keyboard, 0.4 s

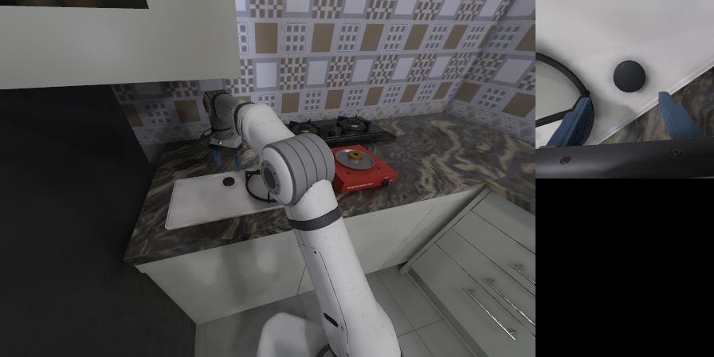R -147 389 550, 1 100 -1, -94 1 34, 72. Camera 479, 0 64 77, 100 0 0

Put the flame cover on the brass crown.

> a8 f22 s1
